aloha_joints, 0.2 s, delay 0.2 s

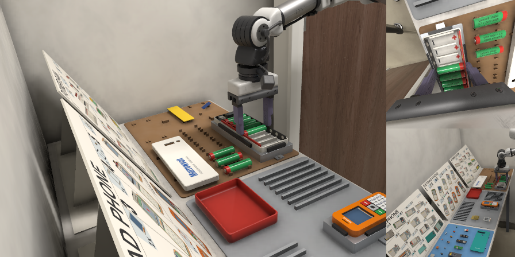R joints 97 99 -97 133 -88 79 101, 542 -183 51, 0 0 -100, 91 42 0, 70. Torso joints 614. Base. Camera 670 556 405, 3 -90 -43, -99 2 -10
[1.686, 1.726, -1.694, 2.313, -1.537, 1.377, 1.756, 0.64, 0.614, 0.000, 0.000, 0.000]

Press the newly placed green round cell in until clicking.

[1.689, 1.733, -1.678, 2.314, -1.521, 1.384, 1.753, 0.47, 0.614, 0.000, 0.000, 0.000]
